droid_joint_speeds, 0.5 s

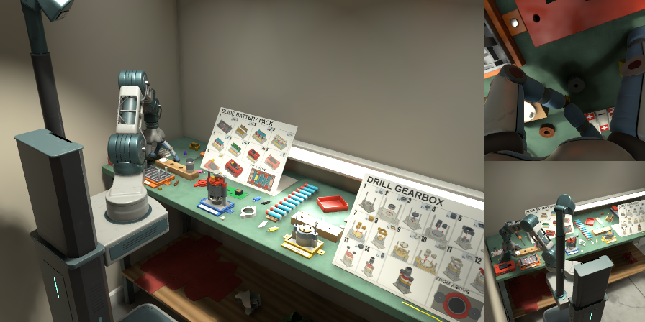R joints -50 11 31 100 0 49 11, 487 378 20, 0 0 -100, 89 45 0, 5, tips 0 -12 127, 114 0 146, 0 12 127, -114 0 146. Torso joints 577. Base. Camera -602 -1014 791, 72 56 -41, 62 -78 1

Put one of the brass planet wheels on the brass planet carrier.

[0.01, -0.01, -0.11, -0.05, 0.00, 0.16, 0.00, 1.00, 0.000, 0.000, 0.000, -0.011, 0.000, 0.008, 0.000, 0.000, 0.000, 0.012, 0.000, 0.008, 0.000, 0.000, 0.000, 0.000]
